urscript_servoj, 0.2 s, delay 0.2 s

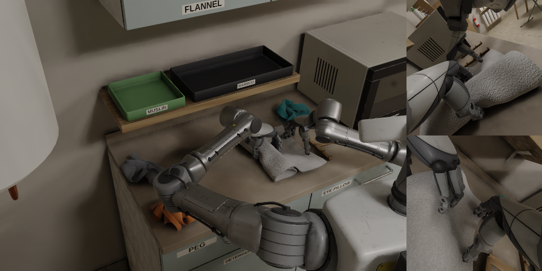R joints 51 35 -48 104 34 -81 51, 704 -95 18, 1 0 -100, 97 24 1, 99, tips 9 -7 133, 25 107 135, 7 108 135, -11 106 131. L joints 59 41 -52 97 85 -56 -19, 673 34 25, 3 -15 -99, -23 96 -16, 69, tips 12 -8 134, 25 -94 136, 6 -93 135, -11 -94 132. Torso joints 661. Base. Camera -419 521 996, 78 -18 -61, -23 -97 -1
servoj([0.8962, 0.6056, -0.8440, 1.8179, 0.5926, -1.4158, 0.8837]) # right
rq_move(13) # right
set_thumb([0.009, -0.007, 0.133]) # right
set_index([0.025, 0.107, 0.135]) # right
set_middle([0.007, 0.108, 0.135]) # right
set_ring([-0.011, 0.106, 0.131]) # right
servoj([1.0306, 0.7176, -0.9025, 1.6996, 1.4888, -0.9824, -0.3304]) # left
rq_move(85) # left
set_thumb([0.012, -0.008, 0.134]) # left
set_index([0.025, -0.094, 0.136]) # left
set_middle([0.006, -0.093, 0.135]) # left
set_ring([-0.011, -0.094, 0.132]) # left
set_torso([0.661])
set_base([0.000, 0.000, 0.0000])

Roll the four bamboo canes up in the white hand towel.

servoj([0.8886, 0.6227, -0.8345, 1.8133, 0.6017, -1.4000, 0.8669]) # right
rq_move(0) # right
set_thumb([0.009, -0.009, 0.133]) # right
set_index([0.025, 0.112, 0.135]) # right
set_middle([0.007, 0.113, 0.136]) # right
set_ring([-0.011, 0.111, 0.131]) # right
servoj([1.0313, 0.7170, -0.9026, 1.6983, 1.4895, -0.9830, -0.3309]) # left
rq_move(88) # left
set_thumb([0.012, -0.010, 0.134]) # left
set_ring([-0.011, -0.093, 0.131]) # left
set_base([0.000, 0.000, -0.0001])
